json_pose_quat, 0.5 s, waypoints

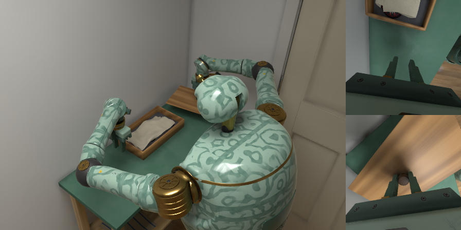R 559 -424 893, 1 0 -100, -98 21 -1, 27. L 542 99 920, -1 0 -100, -99 -12 1, 30. Base. Camera -347 676 1944, 55 -55 -63, -70 -72 1
{"right": {"position": [0.559, -0.424, 0.893], "rotation": [0.005, -0.629, 0.777, -0.002], "gripper": 0.027}, "left": {"position": [0.542, 0.099, 0.920], "rotation": [0.004, 0.749, -0.663, -0.002], "gripper": 0.030}, "base": [0.000, 0.000, 0.000]}

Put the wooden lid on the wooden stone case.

{"right": {"position": [0.549, -0.297, 0.901], "rotation": [0.004, -0.830, 0.558, 0.001], "gripper": 0.012}}
